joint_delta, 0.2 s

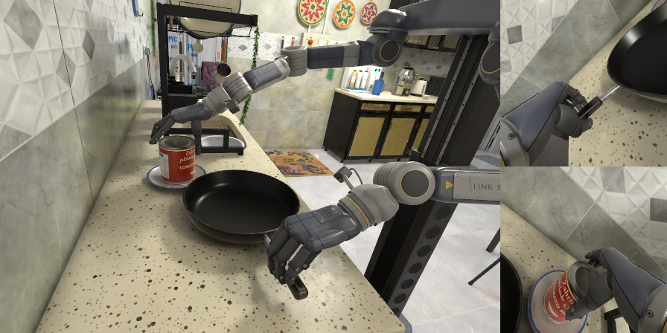R joints 10 78 -98 42 41 -32 58, 769 -69 114, 31 3 -95, 95 10 31, 96, tips 15 -17 121, 21 112 122, 4 104 125, -13 104 122, -28 103 102. L joints 74 49 -92 87 24 -36 25, 584 337 50, 30 7 -95, -95 4 -30, 22, tips 15 -28 124, 21 -65 126, 4 -64 125, -12 -62 122, -28 -62 109. Torso joints 735. Camera 751 631 389, -25 -87 -43, -97 23 9

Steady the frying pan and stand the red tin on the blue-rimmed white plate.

R514529486537521478507500t500484490i500517487m500520488r501519489l498518486 L501501501503500498500503t500502500i500497500m500497500r500497500l500497500 T499
